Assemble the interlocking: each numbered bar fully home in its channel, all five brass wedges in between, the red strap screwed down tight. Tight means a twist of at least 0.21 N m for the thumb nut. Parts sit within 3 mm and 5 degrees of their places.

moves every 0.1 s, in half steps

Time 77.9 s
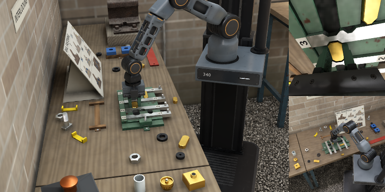C529 R481711609501600500599499511028e529596634

R500502500500500500508
hold
hold
hold
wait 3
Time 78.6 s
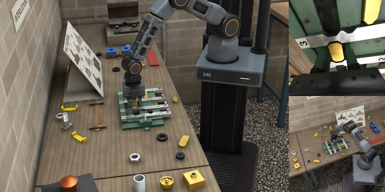C529 R481711609501600500599499511036e529597634

R501480501
R500458503
R502430515499496501500
R506420535497492500522
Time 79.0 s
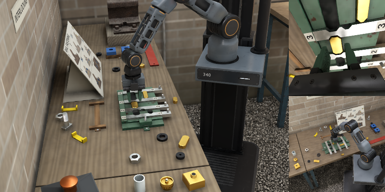C529 R482701611500600499599500513036e532591637

R509438573493484499500
R514470607490478496500
R515492624488474495500
R516496628487472496500
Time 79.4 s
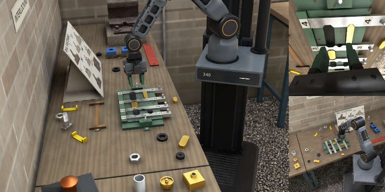C529 R484695629503600493596499527041e537582649

R516498628487472496500
R518500629488472495500
R518500627490470493500
R518498627490470493500
